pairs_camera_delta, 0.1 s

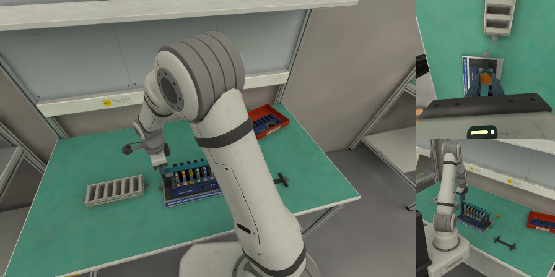R -182 116 750, 0 69 73, -39 -67 63, 23. Base. Camera 775, 0 -68 -73

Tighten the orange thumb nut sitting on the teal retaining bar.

position x=+0 y=+0 z=+0 rotation rx=+0.0 ry=+19.0 rz=+20.2 grip=-23 | base forward=+0 left=+0 turn_left=+0.0
